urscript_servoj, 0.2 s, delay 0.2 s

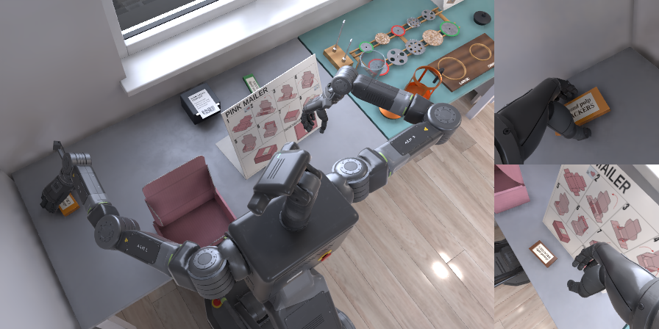R joints 69 95 -70 121 105 -72 2, 282 -361 179, -45 6 -89, 80 46 -38, 30, tips 14 24 124, 21 69 125, 4 69 125, -12 70 122, -28 72 109. L joints 63 29 -55 37 22 -82 106, 615 481 21, 14 1 -99, 9 -100 0, 81, tips 15 1 124, 21 -95 125, 4 -95 125, -13 -95 122, -28 -96 107. Torso joints 298. Base. Camera -183 316 1428, 34 -29 -89, -56 -82 5
servoj([1.1972, 1.6622, -1.2164, 2.1198, 1.8280, -1.2505, 0.0355]) # right
rq_move(176) # right
set_thumb([0.014, 0.024, 0.124]) # right
set_index([0.021, 0.069, 0.125]) # right
set_middle([0.004, 0.069, 0.125]) # right
set_ring([-0.012, 0.070, 0.122]) # right
set_little([-0.028, 0.072, 0.109]) # right
servoj([1.1058, 0.5140, -0.9612, 0.6533, 0.3756, -1.4256, 1.8480]) # left
rq_move(39) # left
set_thumb([0.015, 0.001, 0.124]) # left
set_index([0.021, -0.095, 0.125]) # left
set_middle([0.004, -0.095, 0.125]) # left
set_ring([-0.013, -0.095, 0.122]) # left
set_little([-0.028, -0.096, 0.107]) # left
set_torso([0.298])
set_base([0.000, 0.000, 0.0000])

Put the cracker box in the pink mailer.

set_thumb([0.015, 0.024, 0.124]) # right
set_middle([0.004, 0.070, 0.125]) # right
servoj([1.1020, 0.5122, -0.9615, 0.6484, 0.3734, -1.4191, 1.8508]) # left
rq_move(78) # left
set_thumb([0.015, -0.009, 0.124]) # left
set_index([0.021, -0.086, 0.125]) # left
set_middle([0.004, -0.087, 0.125]) # left
set_ring([-0.013, -0.087, 0.122]) # left
set_little([-0.028, -0.088, 0.109]) # left
